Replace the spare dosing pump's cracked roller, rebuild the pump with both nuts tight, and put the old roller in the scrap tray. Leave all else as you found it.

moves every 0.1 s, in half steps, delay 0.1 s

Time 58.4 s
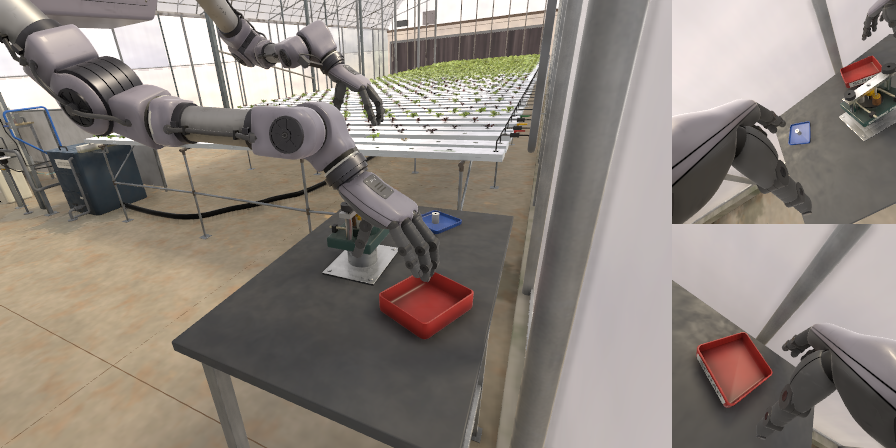C524 R516570369500600500588500452096t515488623i526605624m505606625r484606622l460602603e414505388 L510535486500600500412500548096t515512623i526395624m505394625r484394622l460398603e433484559

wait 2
Lr501511501l500502501
Lr504542494l505524507
Lr505563467l511553495
Lr504552447l512561467
Lr501524456l508540453
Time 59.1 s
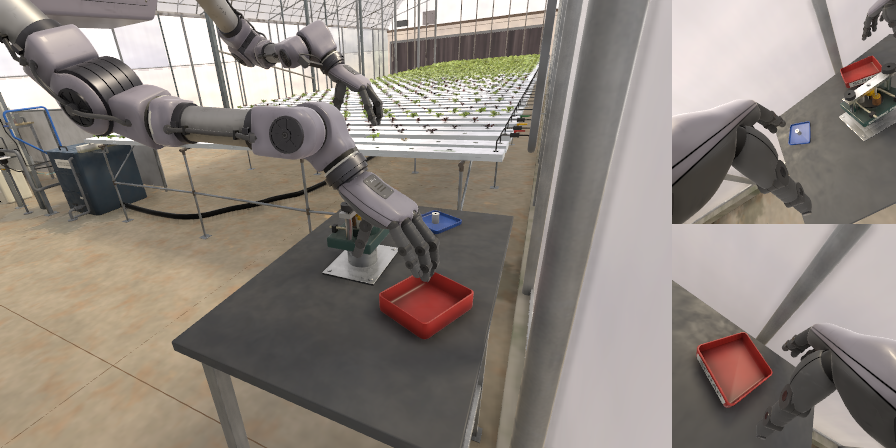C524 R516570369500600500588500452096t515488623i526605624m505606625r484606622l460602603e414505388 L510535486500600500412500548096t515512623i526395624m505394625r488435615l466423610e433484558

Lr500505478l502512464
Lr500501493l499499484
Lr500500495l500499494
B500500496
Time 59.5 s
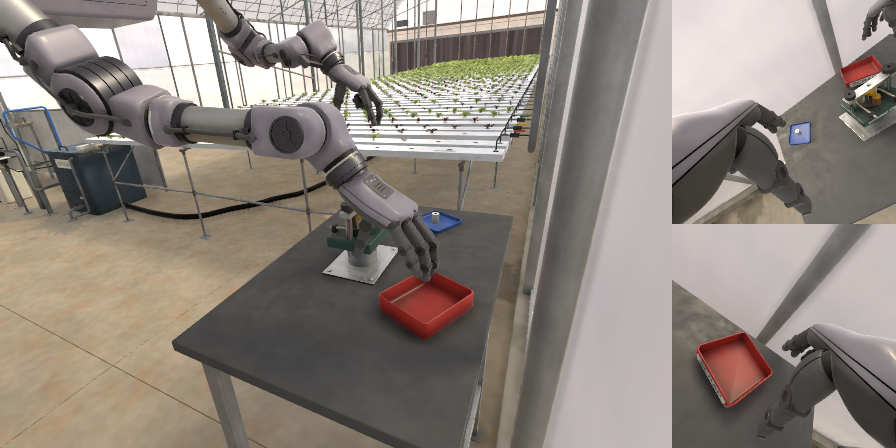C524 R516570369500600500588500452096t515488623i526605624m505606625r484606622l460602603e414505388 L510535486500600500412500548096t515512623i526395624m505394625r489461570l473462563e433484558

B499500484
Lr500500499l500500499 B499500469
B498499454
B497499442
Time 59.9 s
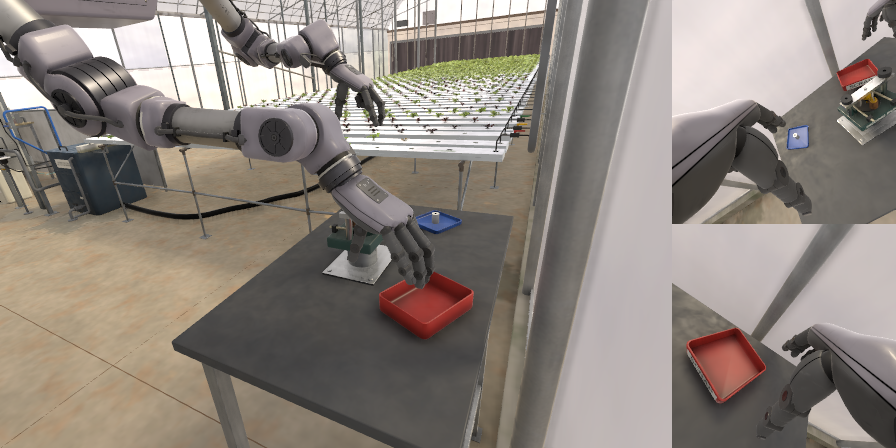C524 R513570363500600500586500448096t515488623i526605624m505606625r484606622l460602603e412505386 L511535480500600500414500552096t515512623i526395624m505394625r489460567l473462560e438484556

B497499433
B497500429
B497500428
B497500429
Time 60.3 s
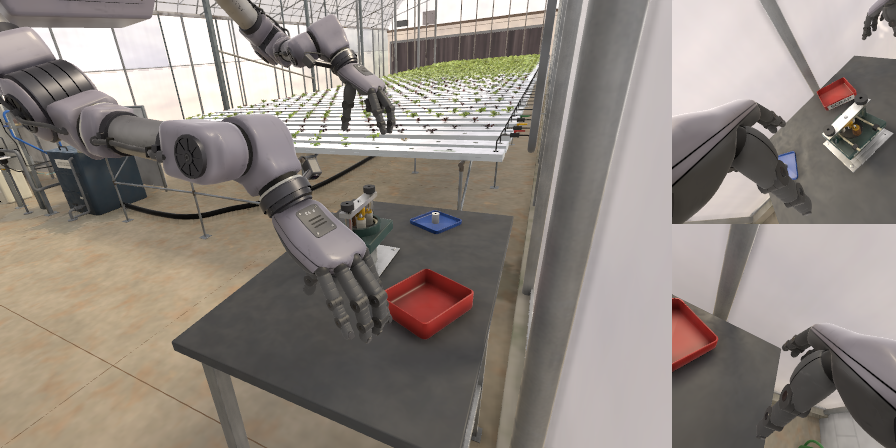C524 R494570340500600500574500433096t515488623i526605624m505606625r484606622l460602603e399505382 L514535455500600500426500567096t515512623i526395624m505394625r489460566l473462560e456484544

B497499435
B498499444
B498500458
B499500473
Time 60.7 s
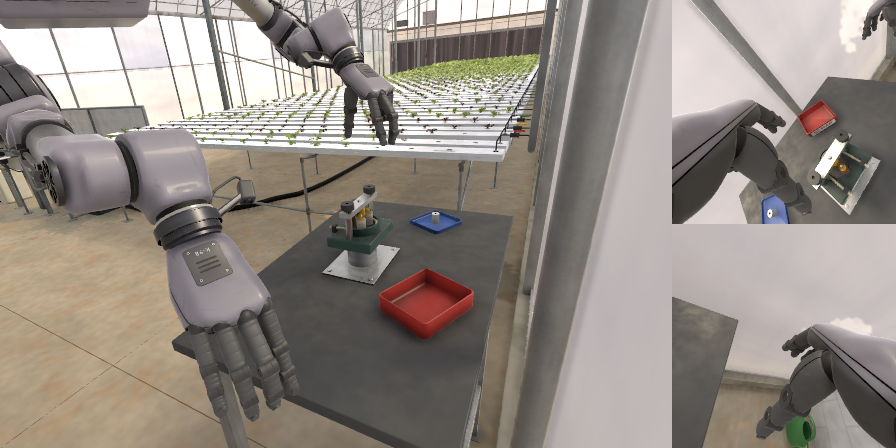C524 R470570320500600500560500420096t515488623i526605624m505606625r484606622l460602603e385505380 L513535429500600500440500580096t515512623i526395624m505394625r489460566l473462560e473484527

B499500488
hold
hold
hold
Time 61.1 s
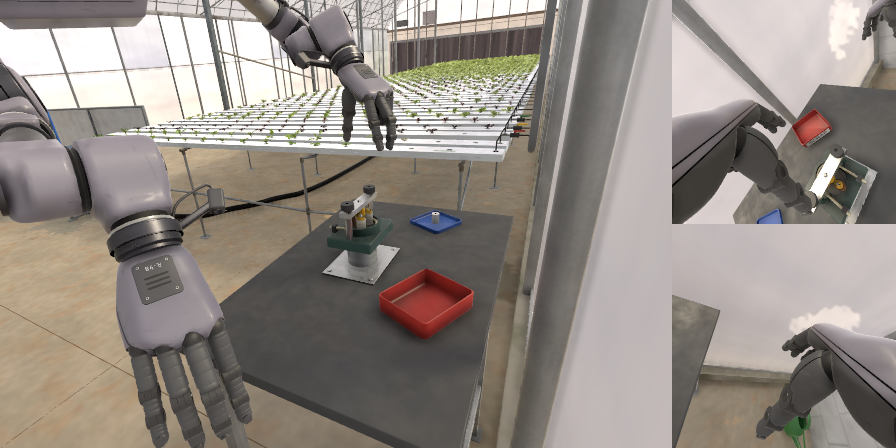C524 R463570316500600500556500417096t515488623i526605624m505606625r484606622l460602603e381505380 L511535423500600500444500583096t515512623i526395624m505394625r489460566l473462560e477484523

hold
hold
L500504504500478500500t500499500i500501500m500501500
L502508511500458500500t500496501i500504501m500505500
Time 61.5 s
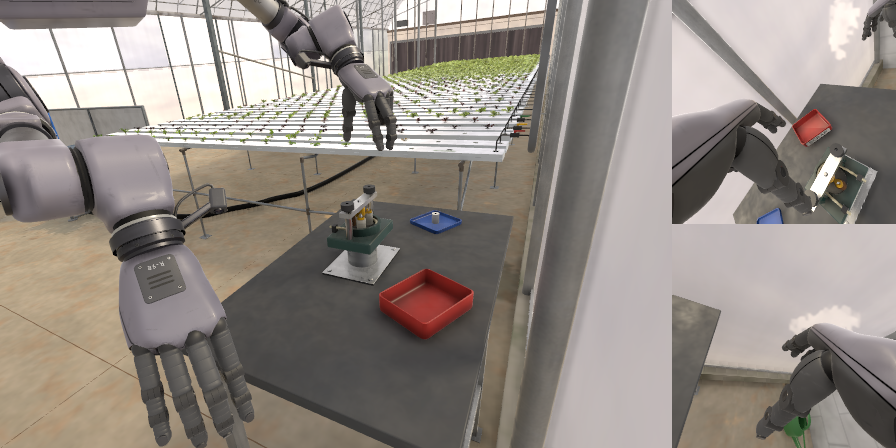C524 R463570316500600500556500417096t515488623i526605624m505606625r484606622l460602603e382505380 L512535423500600500444500583096t515512623i526395624m505394625r489460566l473462560e477484523

L499514517500454500500t500492501i499508501m500508500
L503518524500460500500t500490501i499510501m500510500
L505524532500470500500t500489500i499511500m500511500
L504528535500480500500t500489500i499510500m500511500
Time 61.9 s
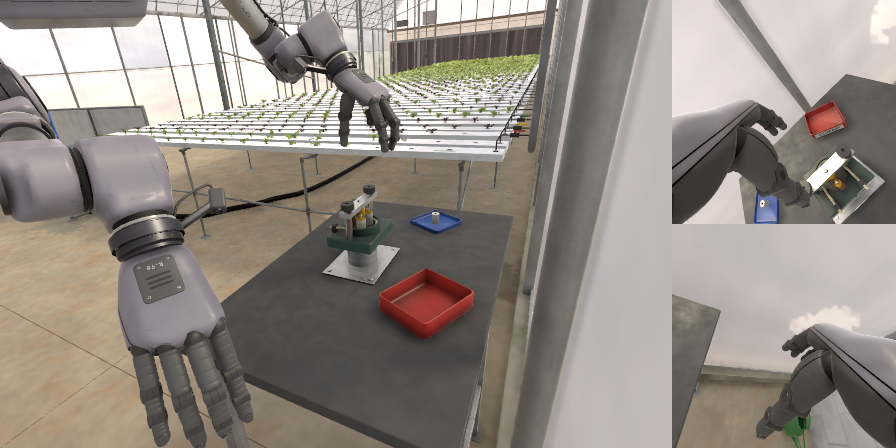C524 R463570316500600500556500417096t515488623i526605624m505606625r484606622l460602603e382505380 L512538426500600500422500562087t515505624i525403626m505401625r489460566l473462560e464497519

L505532536502486499500t500489500i499510500m500511500
L503534533502488499500t500489500i499510500m500511500
L503530524500488500500t500489500i499511500m500511500
L502522515500490500500t500488500i499511500m500512500
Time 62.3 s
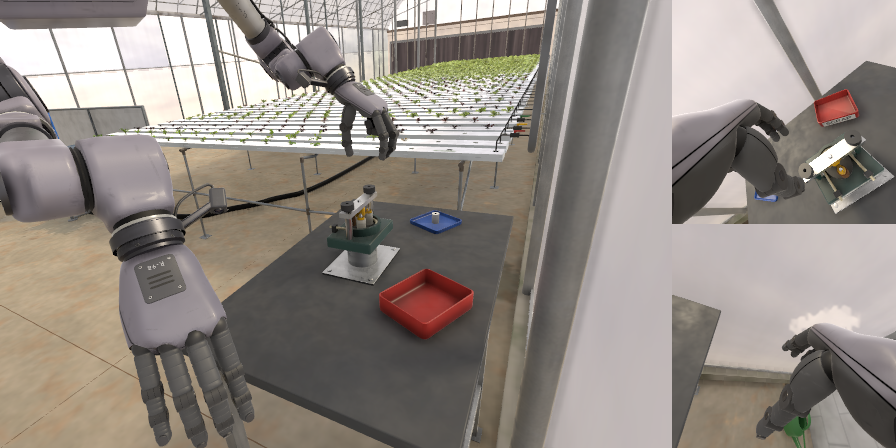C524 R463570316500600500556500417096t515488623i526605624m505606625r484606622l460602603e382505380 L513545434500600500415500552061t515491624i524416626m505415625r489460566l473462560e461496523

L501512506500494500500t500490500i499506500m500510500
Lt500497500i500505500m500505500
Lt500498500i500504500m500503500
Lt500499500
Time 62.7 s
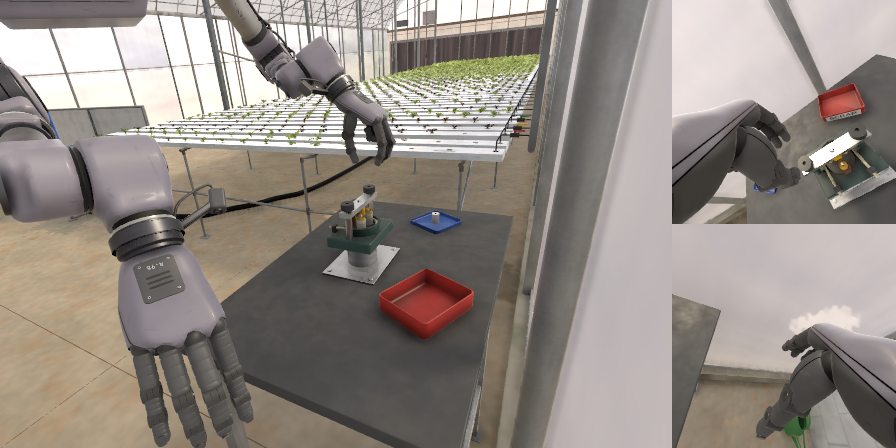C524 R463570316500600500556500417096t515488623i526605624m505606625r484606622l460602603e382505380 L513548436500600500412500548038t515480624i523426626m505427625r489460566l473462560e458497523

Lt501486497i499508498m500508498r500500498l500500498
Lt500499500i500500499m500501500r500499500l500501500
Lt500501500i500499500m500499500r500500501l500500501
Lt499505501r500500501l500500501
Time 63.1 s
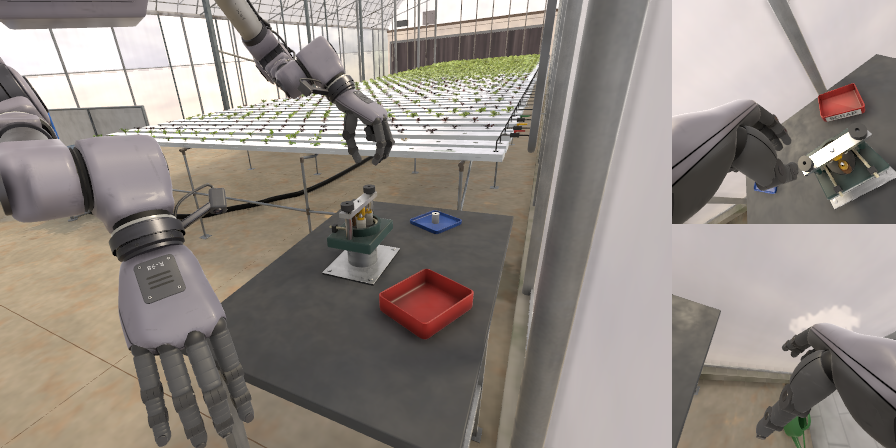C524 R463570316500600500556500417096t515488623i526605624m505606625r484606622l460602603e382505380 L513548436500600500412500548025t516472623i522432624m505432624r489460565l473463558e458497523

L500502500500502500500
L500510500500510500500
L500522500500520500500
L501534497500540500500
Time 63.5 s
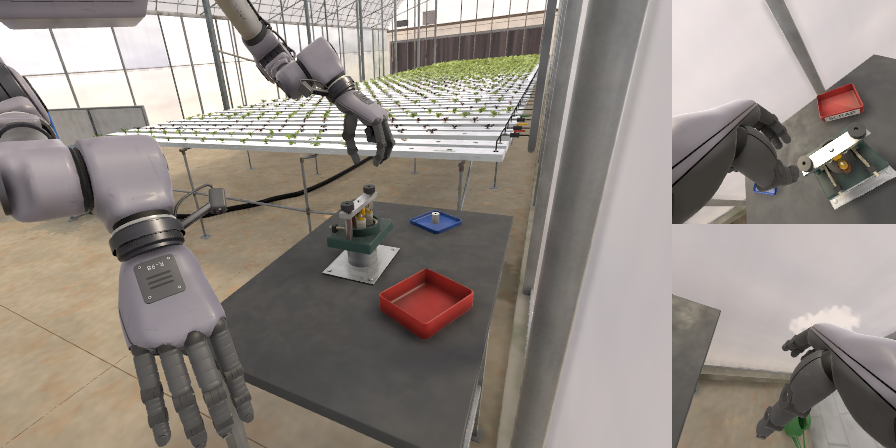C524 R463570316500600500556500417096t515488623i526605624m505606625r484606622l460602603e382505380 L513548436500600500413500549033t515477624i523429625m505429625r489460566l473463560e458496523

L501542497500560500500
L500540500500572500500
L500534500498576501500
L502528499498574501500
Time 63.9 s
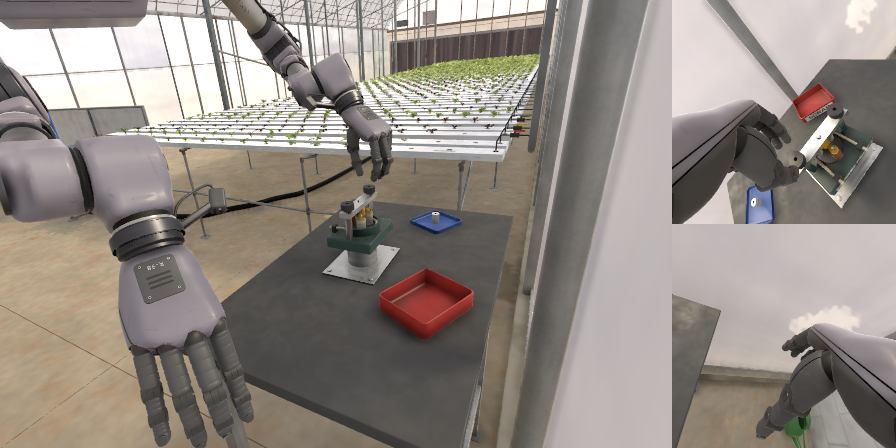C524 R463570316500600500556500417096t515488623i526605624m505606625r484606622l460602603e382505380 L513557435500600501440499580033t515477624i523429625m505429625r489460566l473463560e464490527

L502522499498568501500
L500518500500554500500
L500516500500538500500
L499510498498520501500
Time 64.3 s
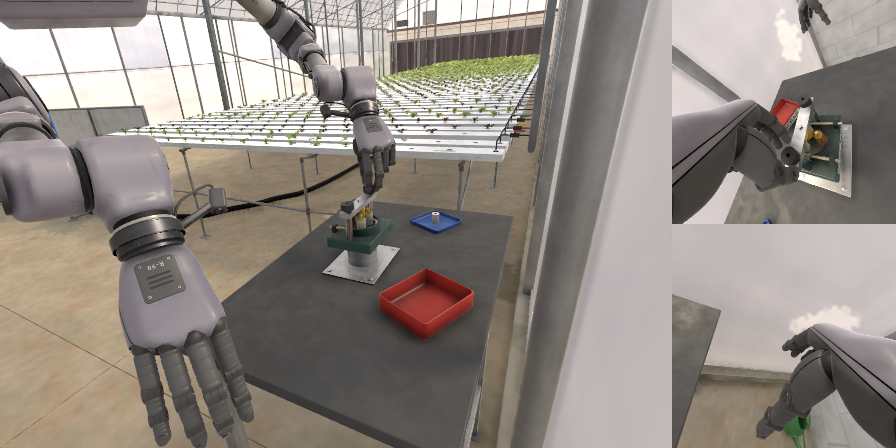C524 R463570316500600500556500417096t515488623i526605624m505606625r484606622l460602603e382505380 L513562435500600500484500599033t515477624i523429625m505429625r489460566l473463560e474483526

hold
hold
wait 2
Lt500497500i500504500m500503500
Lt500494500i499507500m500507500
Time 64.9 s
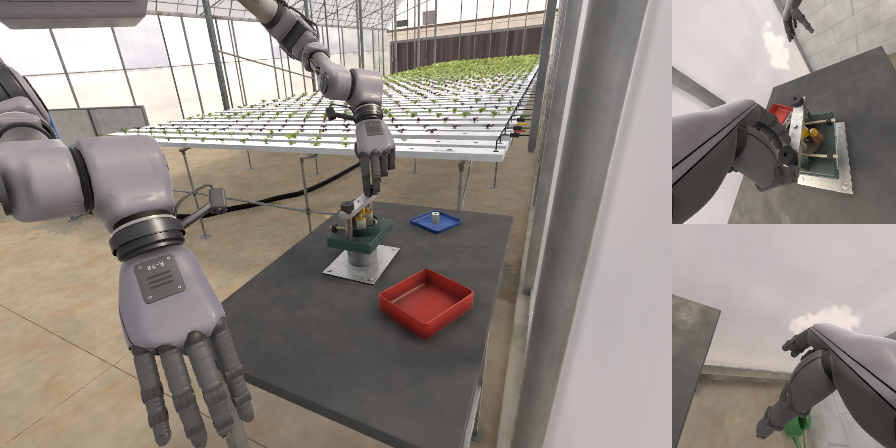C524 R463570316500600500556500417096t515488623i526605624m505606625r484606622l460602603e382505380 L513563435500600500493500600033t515477624i523429625m505429625r489460566l473463560e476483524

Lt500490500i499507500m500510500
Lt500496500i499505500m500505500
Lt500502500i500505500m500505500
L500500500500494500500t501492497i500505498m500503498r500500499l500500499
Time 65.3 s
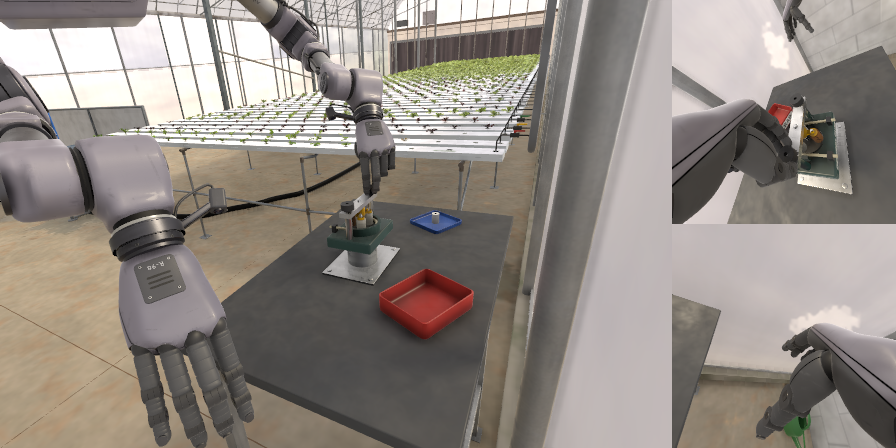C524 R463570316500600500556500417096t515488623i526605624m505606625r484606622l460602603e382505380 L513563435500600500493500600021t515472625i522435626m505436625r489460566l473463560e476483524

L500500500502462499500t502480494i499510497m500508496r500500497l500500497
L499500503502430499500t503471489i499513495m500511494
L498500501500410500500t503473490r500500497
L500500500500396500500i499515495m500512495r500500497l500500498
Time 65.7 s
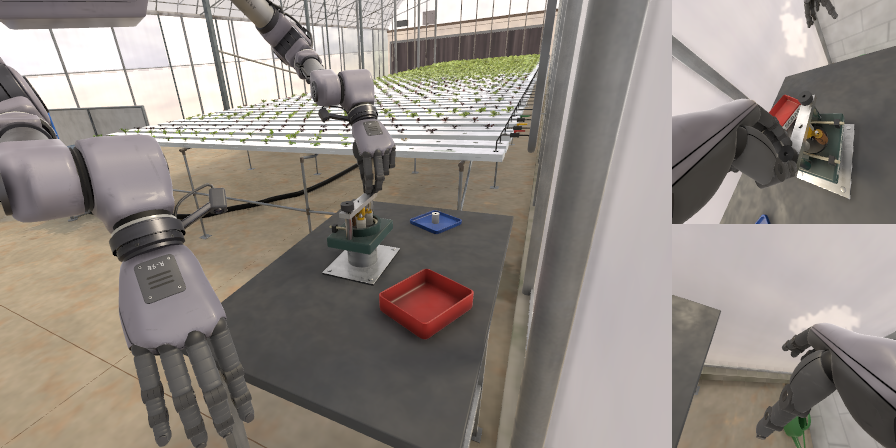C524 R463570316500600500556500417096t515488623i526605624m505606625r484606622l460602603e382505380 L513563435500600501468499595018t514470623i522436625m505438624r489460564l473462557e469488525

L500498500499414498500t504475491l500500498
L500498500499454498500r500500497l500500498
Lt505475491r500500497l500500498
hold
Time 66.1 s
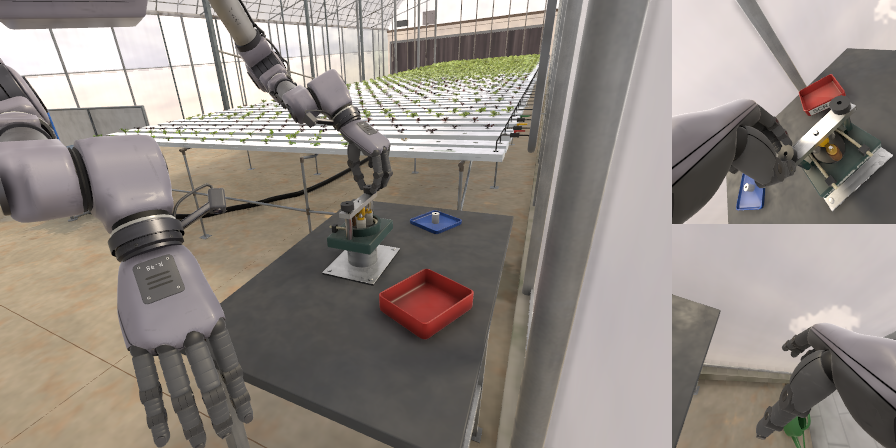C524 R463570316500600500556500417096t515488623i526605624m505606625r484606622l460602603e382505380 L513563435500600499422500563017t514470623i522436625m505438625r489460561l473463555e452502520

Lr500499497l500499498
L502500499t502487497i499508498m500506498r500500499l500500499
L502500496t499500500i500501500m500500501r500500501l500500501
L504500495i500499500m500499500
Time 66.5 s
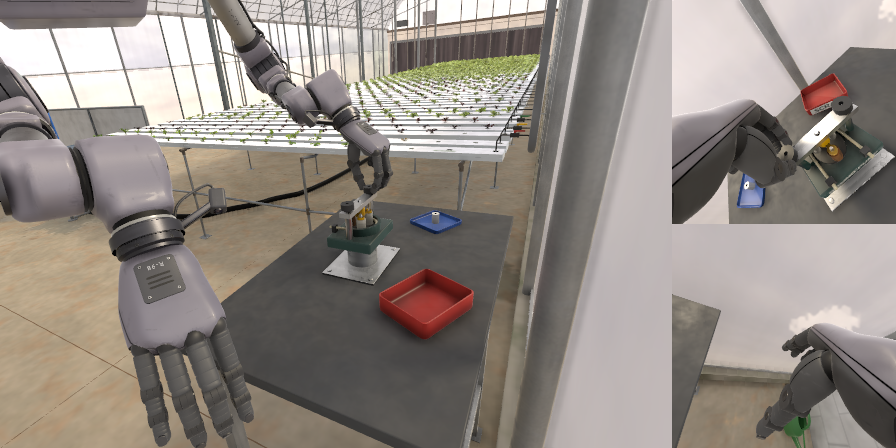C524 R463570316500600500556500417096t515488623i526605624m505606625r484606622l460602603e382505380 L513563435500600500422500562018t514470624i522436625m505438625r488459557l473462553e451502520

L507500496t500500499
L507500496i500498500m500498499r500500501
L509500495t500499499i500498500m500498500
L505500485t500501499i501494500m500494500
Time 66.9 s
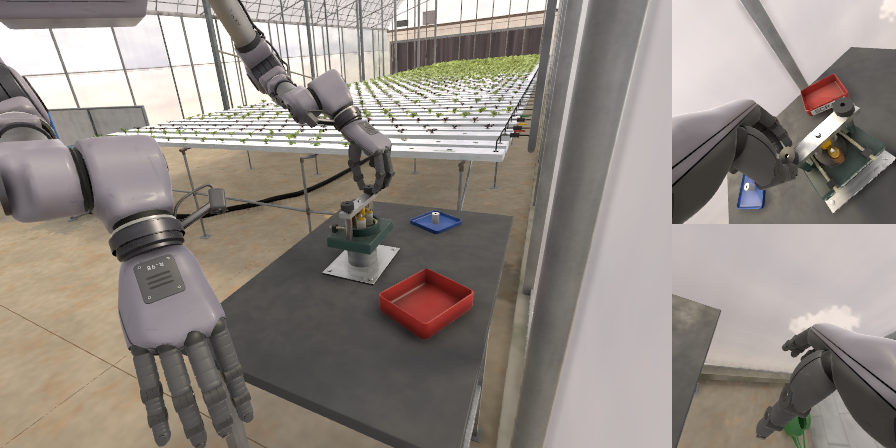C524 R463571316500600500556500417096t515488623i526605624m505606625r484606622l460602603e382505380 L514563435500600500422500562024t514475624i522435625m505437624r489460559l473462554e452503519

L500500472t501502500i501493500m500493501r500500503l500500503
L505500462m500494501r500500505l500500504
L520500460t503497500r500500505l500500504
L534500475t503494500m500498500r500500504
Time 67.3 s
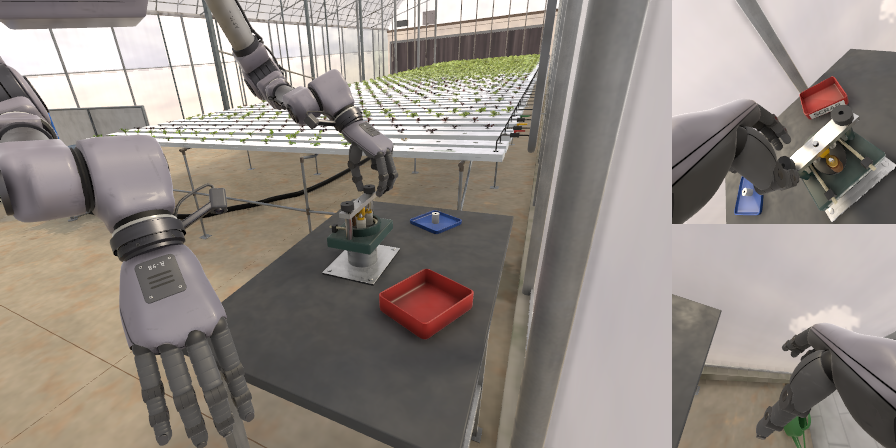C524 R463571316500600500556500417096t515488623i526605624m505606625r484606622l460602603e382505380 L514563430500600500422500562039t513483624i523429625m505430625r489460562l473462557e450507513

L540500497t501492500
L536498521t499492500l500500501
L521500539t495496499
L499502545t494500500
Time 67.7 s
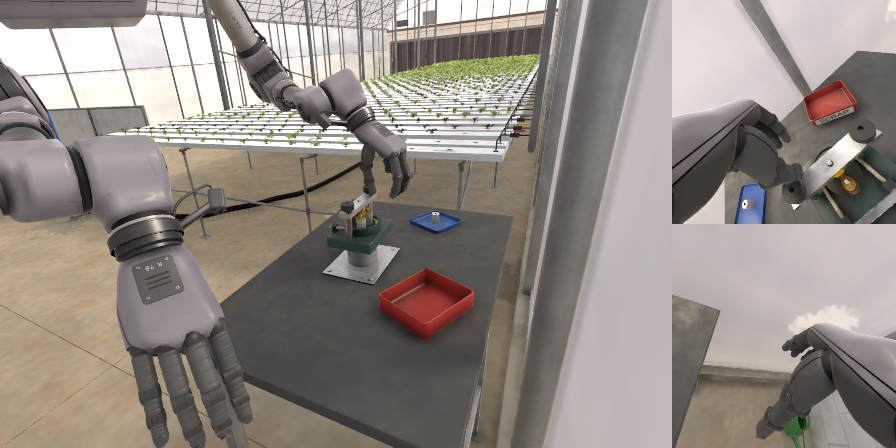C524 R463570316500600500556500417096t515488623i526605624m505606625r484606622l460602603e382505380 L521563428500600499421500562032t520475624i523428625m505428625r489460566l473462559e456507511

L475504540t495505500
L463504524t496509501
L460506503t499512502
L467504480t501512502
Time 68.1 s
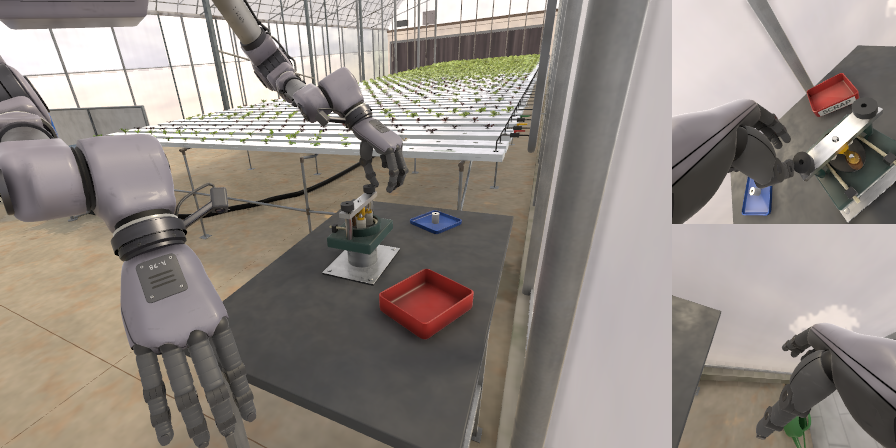C524 R464570316500600500556500417096t515488623i526605624m505606625r484606622l460602603e382505380 L519563436500600500422500562027t512470623i523428625m505428625r489460566l473462559e456501519

L480500463t504508501
L499500459t505503501
L520500463t504499500
L533498481t503496500
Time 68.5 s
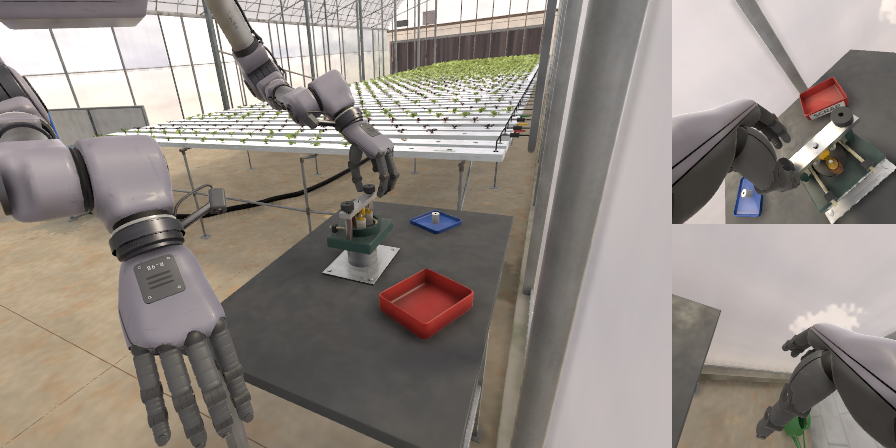C524 R463570316500600500556500417096t515488623i526605624m505606625r484606622l460602603e382505380 L515563430500600500422500562042t514485625i523428625m505428625r489460566l473462559e450508513

L539498500t501493500
L536498521t499492499
L522500538t495491499
L501502548t494497499
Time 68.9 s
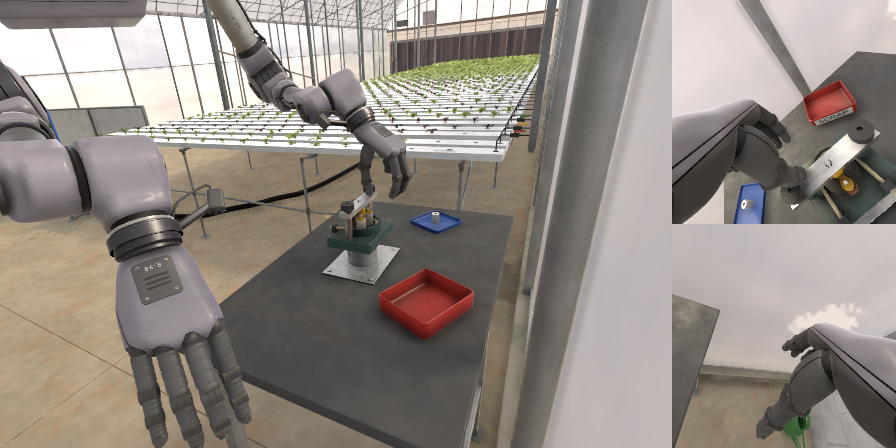C524 R463570316500600500556500417096t515488623i526605624m505606625r484606622l460602603e381505380 L521563427500600499421500562036t523479625i523428625m505428625r489460566l473462559e455507510

L475504545t492503500
L461506528t493508502
L456506505t496514503
L462504495t500515503
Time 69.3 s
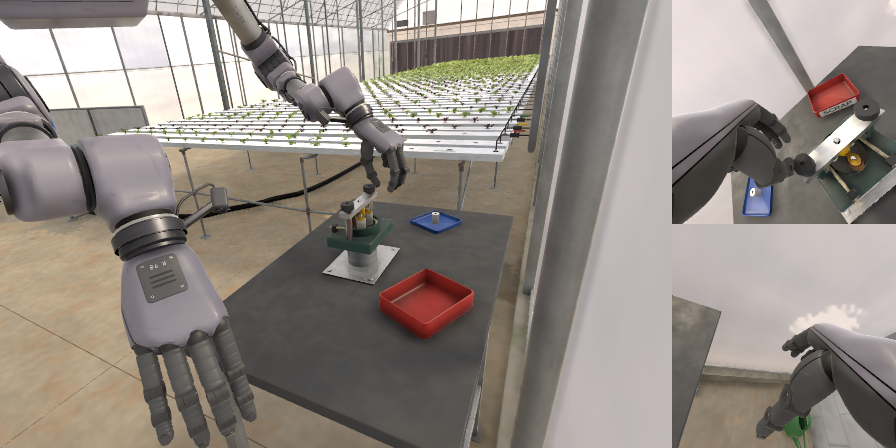C524 R464570316500600500556500417096t515488623i526605624m505606625r484606622l460602603e382505380 L519562435500600500422500562025t512468622i523428625m505428625r489460566l473462559e456501519

L473500497t504511502
L484498505t505505501
Lt503498500
Lt502495499
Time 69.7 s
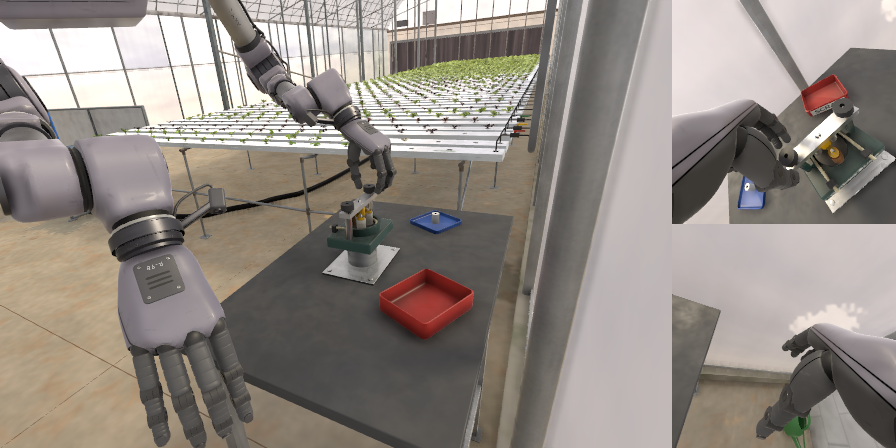C524 R463570316500600500556500417096t515488623i526605624m505606625r484606622l460602603e382505380 L513563435500600500422500562040t513483625i523428625m505428625r489460566l473462559e452502519

hold
hold
hold
L507502496
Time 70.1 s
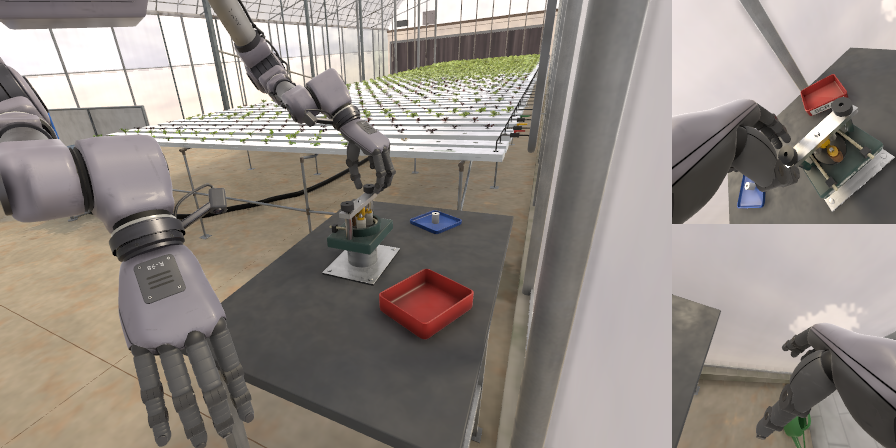C524 R463570316500600500556500417096t515488623i526605624m505606625r484606622l460602603e382505380 L513563435500600500422500562035t515478624i523428625m505428625r489460566l473462559e452502520

L510502489
L506502475
L500500465
L512500461
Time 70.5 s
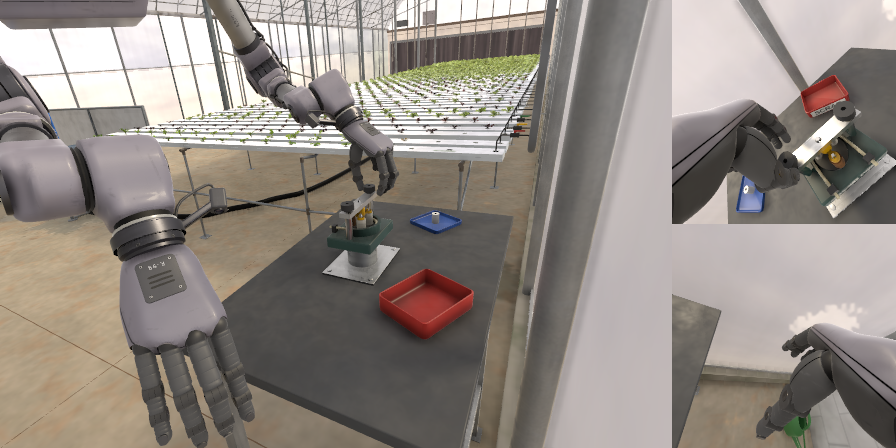C524 R463571316500600500556500417096t515488623i526605624m505606625r484606622l460602603e382505380 L514563432500600500422500562039t514482624i523428625m505428625r489460566l473462559e451505517

L527498468t502495500
L540498488t501493500
L540498509t499492499
L529500529t496493499
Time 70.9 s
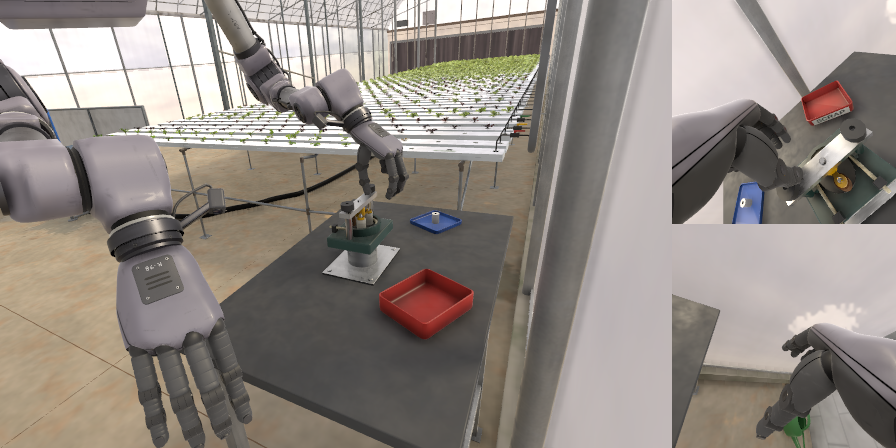C524 R463570316500600500556500417096t515488623i526605624m505606625r484606622l460602603e382505380 L519563427499600499421500562036t520479625i523428625m505428625r489460566l473462559e453509509

L511500542t494498499
L487502545t495502500
L468504535t496507501
L460504515t498510502
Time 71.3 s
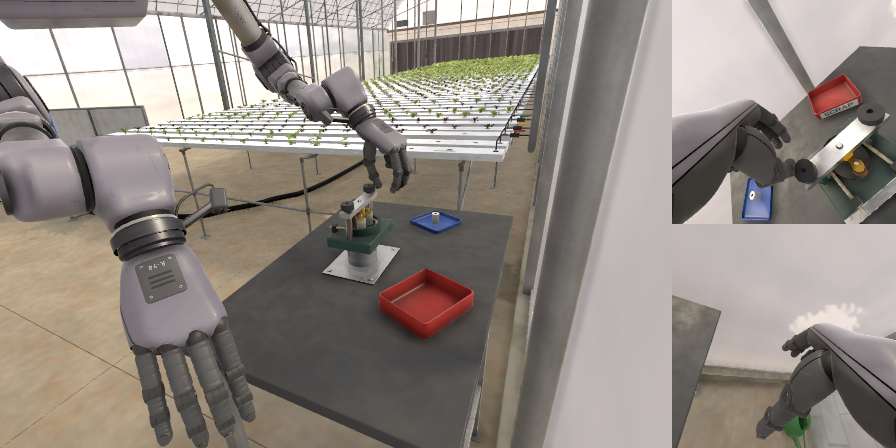C524 R464570316500600500556500417096t515488623i526605624m505606625r484606622l460602603e382505380 L521562434500600500422500562025t513468622i523428625m505428625r489460566l473462559e458502517

L463504492t500512502
L473502470t503510502
L490498459t505506501
L511498459t505501500
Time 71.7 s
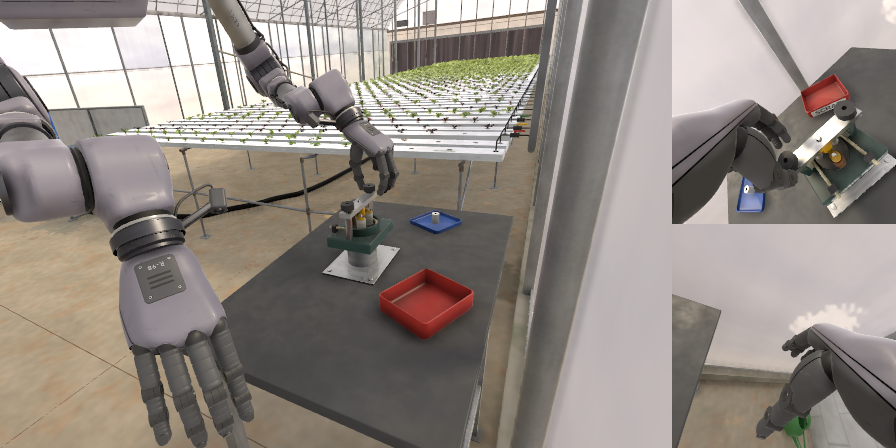C524 R463571316500600500556500417096t515488623i526605624m505606625r484606622l460602603e382505380 L514563432500600500422500562040t512483625i523428625m505428625r489460566l473462559e452504517

L527498470t503498500
L536498490t502495500
L538498510t500492500
L529498529t497490499
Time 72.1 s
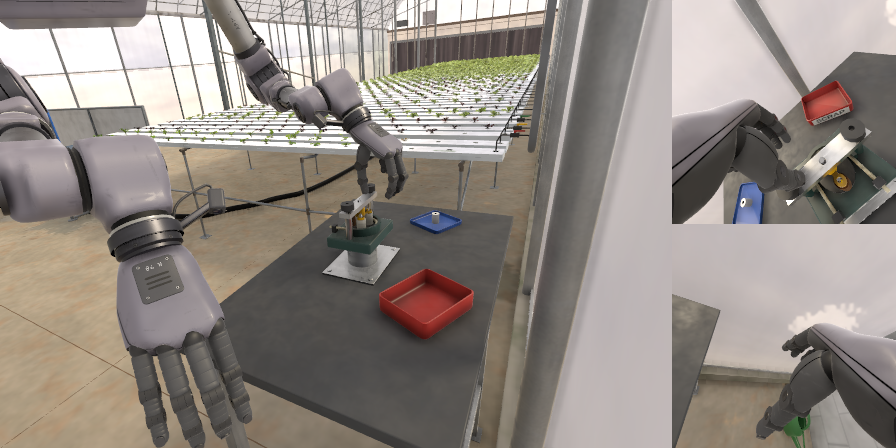C524 R463570316500600500556500417096t515488623i526605624m505606625r484606622l460602603e382505380 L519563427499600499421500562043t521486625i523428625m505428625r489460566l473462559e453509509

L515500545t492492499
L489504548
L467506538t492506500
L451504520t495510501
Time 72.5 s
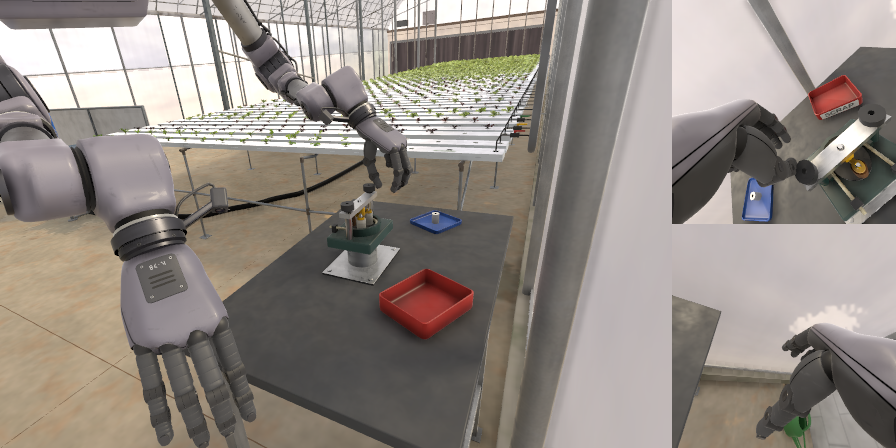C524 R464570316500600500556500417096t515488623i526605624m505606625r484606622l460602603e382505380 L521562434500600500421500562024t515467622i523428625m505428625r489460566l473462559e458502517

L449502505t498513502
L466500497t502511502
Lt503504501
Lt503500500
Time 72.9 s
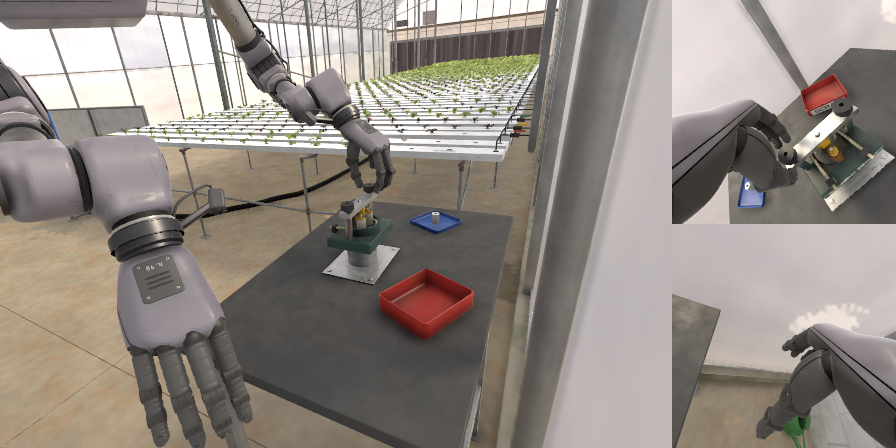C524 R463570316500600500556500417096t515488623i526605624m505606625r484606622l460602603e382505380 L513562435500600500422500562037t512480624i523428625m505428625r489460566l473462559e452502520

L500500500t503498500
hold
L506502494
L510502489t500499500
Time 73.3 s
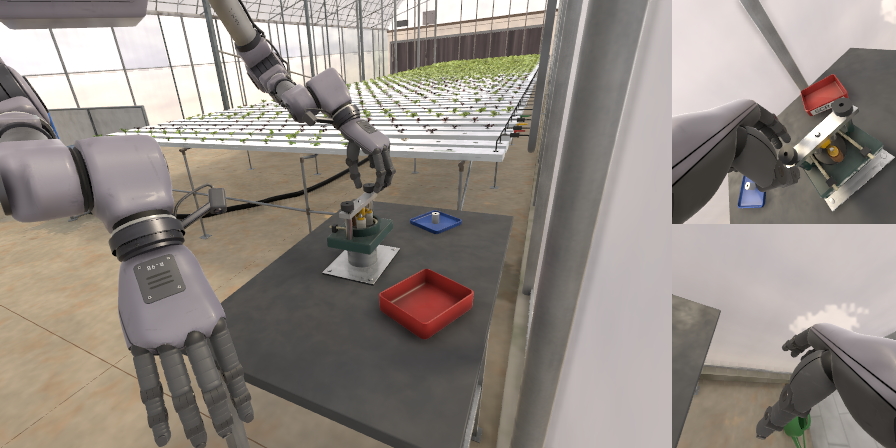C524 R463570316500600500556500417096t515488623i526605624m505606625r484606622l460602603e382505380 L513562435500600500422500562036t515479624i523428625m505428625r489460566l473462559e452502520

L506502475
L501500467
L513500462
L529498467t501495500
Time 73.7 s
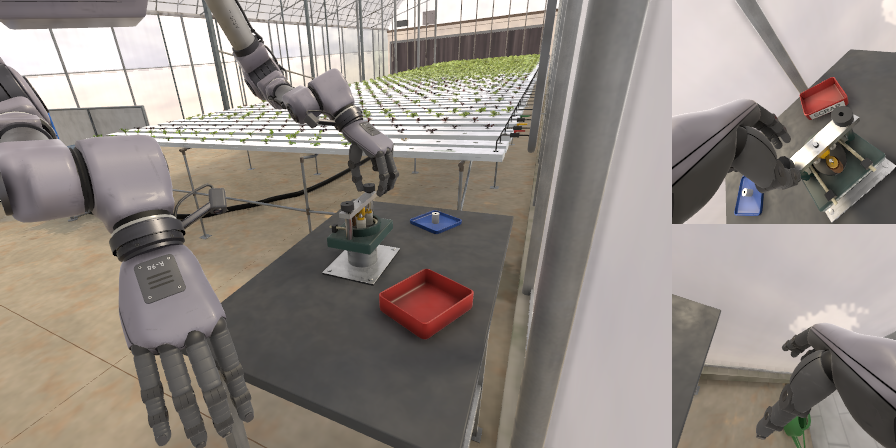C524 R463571316500600500556500417096t515488623i526605624m505606625r484606622l460602603e382505380 L514563430500600500422500562039t514482625i523428625m505428625r489460566l473462559e451506514

L546498480t500493499
L555498498t498491499
L542500531
L515500556t499499500
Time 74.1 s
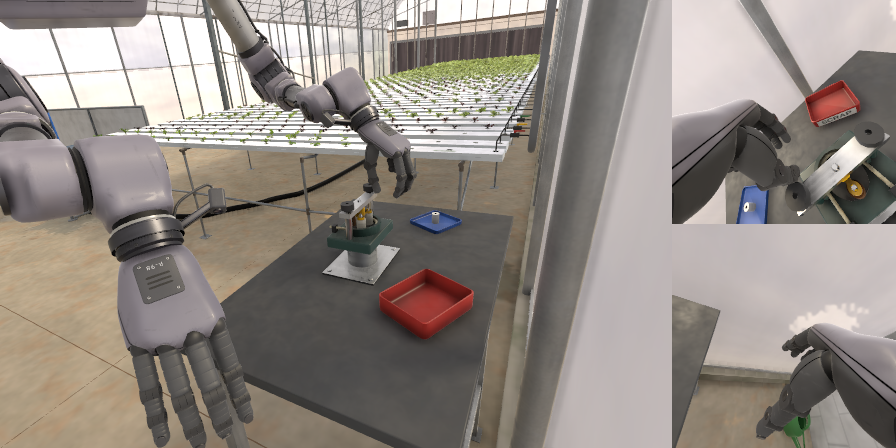C524 R463570316500600500556500417096t515488623i526605624m505606625r484606622l460602603e382505380 L524563427500600500422500562033t515476624i523428625m505428625r489460566l473462559e456508509

L477500560t500502500
L453500546
L445498514t500502500
L453498484500506500500
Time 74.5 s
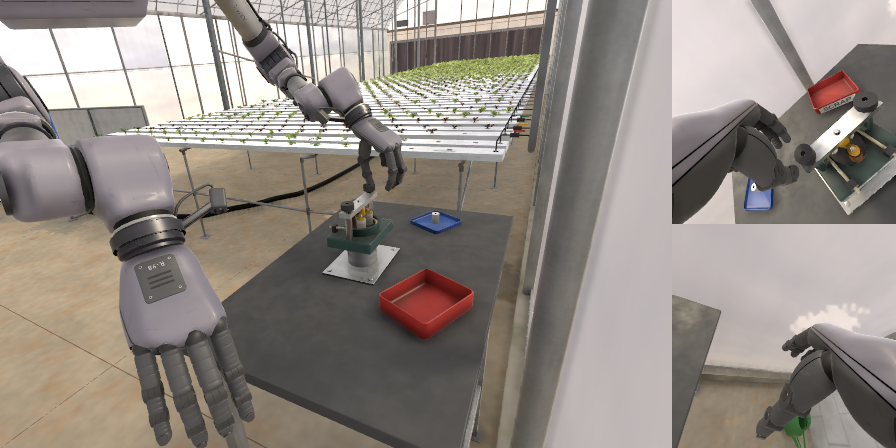C524 R463570316500600500556500417096t515488623i526605624m505606625r484606622l460602603e382505380 L518563438500600500422500562034t515477624i523428625m505428625r489460566l473462559e458498522

L473498479500538500500
L490500492501574502500
L502498503502592499500
L503498501500596500500
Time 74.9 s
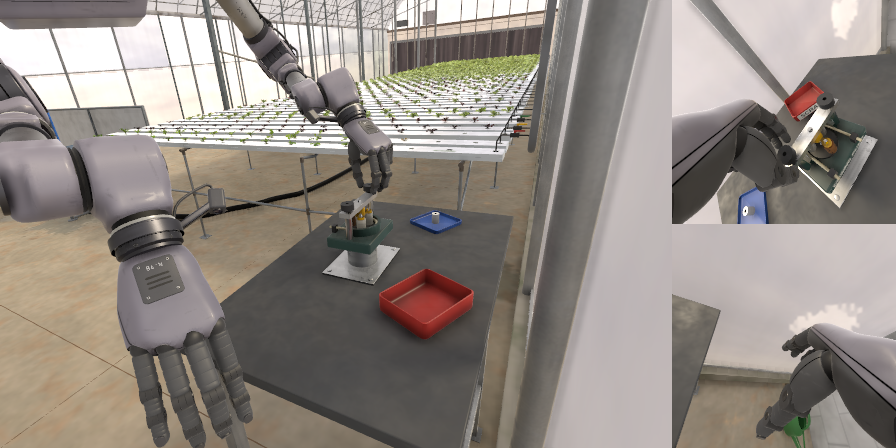C524 R463570316500600500556500417096t515488623i526605624m505606625r484606622l460602603e382505380 L513562435500600501448499585035t515478624i523428625m505428625r489460566l473462559e460495524

L502500499499594503500
L504498500501590502500
L503498501500588500500
L500498500498594501500
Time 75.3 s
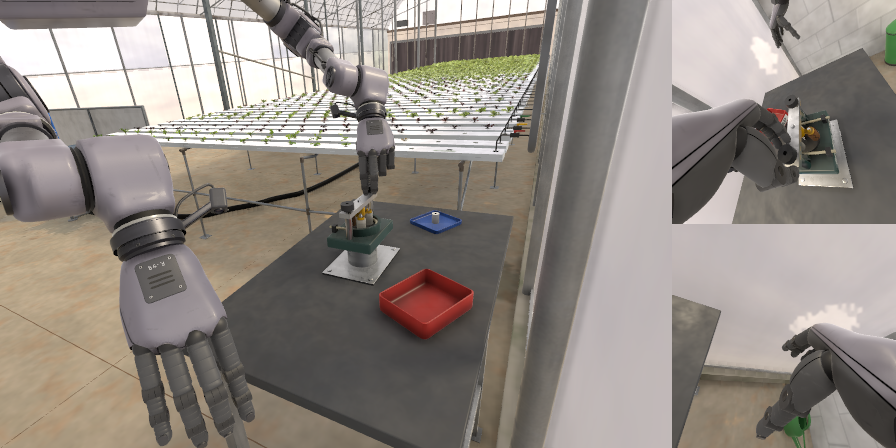C524 R463570316500600500556500417096t515488623i526605624m505606625r484606622l460602603e382505380 L513563436501600501513499599035t515478624i523428625m505428625r489460566l473462559e478482523

L501496497499596503500
L501496497499596503500
L499498498501596502500
L500498500501594502500
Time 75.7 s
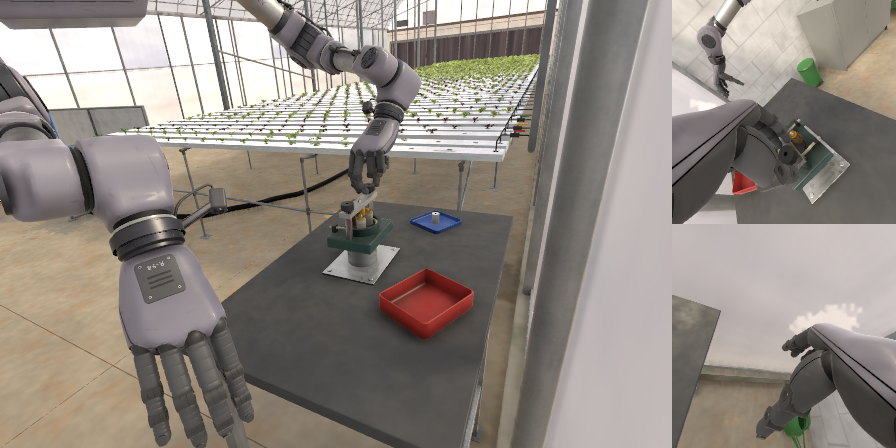C524 R463570316500600500556500417096t515488623i526605624m505606625r484606622l460602603e382505380 L513562435501600500573500568035t515478624i523428625m505428625r489460566l473462559e483489511

L501498497501564502500
L502498499501528502500
hold
hold
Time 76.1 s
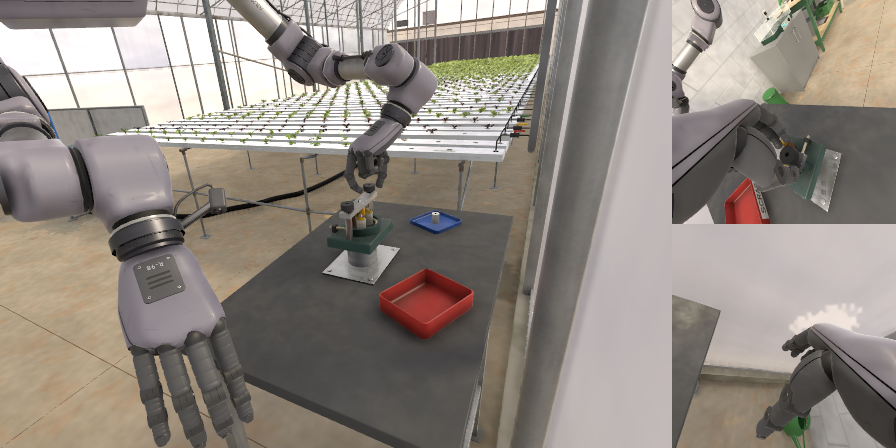C524 R463570316500600500556500417096t515488623i526605624m505606625r484606622l460602603e382505380 L513562435500600499593500536035t515478624i523428625m505428625r489460566l473462559e482499497

Li500502500m500501500
Lt500496500i500505500m500504500
Lt500493500i499508500m500508500
Lt500490500i499506500m500510500
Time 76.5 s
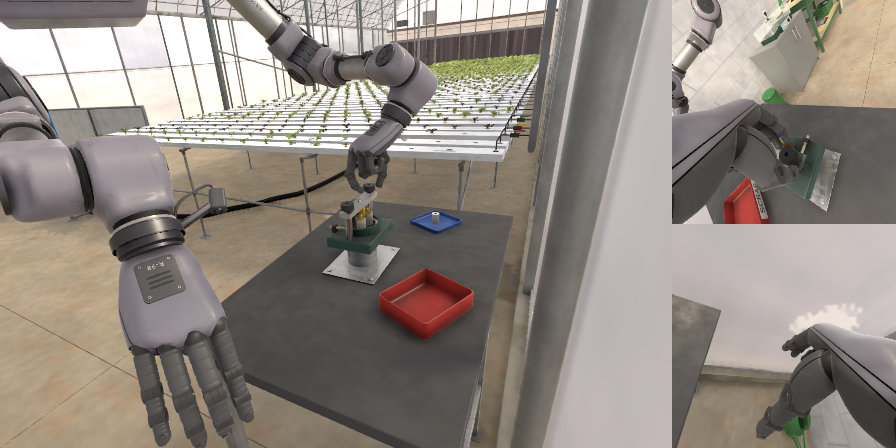C524 R463570316500600500556500417096t515488623i526605624m505606625r484606622l460602603e382505380 L513562435500600500593500536031t515476624i522431626m505430625r489460566l473462559e482499497

Lt500496500i499506500m500505500
L500500500500492500500t500501500i500503500m500502500
L500502500500458500500t501493498i500504499m500503498r500500499l500500499
L500502500500422500500t502484495i499507497m500506497r500500497l500500497
